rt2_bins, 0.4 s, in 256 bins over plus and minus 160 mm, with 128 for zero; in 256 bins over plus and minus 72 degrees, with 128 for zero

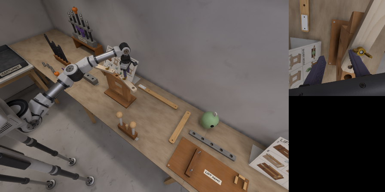R 908 -135 317, -1 -1 -100, -94 -34 1, 51. Base. Camera 337 -689 1050, 51 33 -79, 59 -81 5

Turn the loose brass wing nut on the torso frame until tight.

0 112 110 128 128 128 128 138 128 128 128
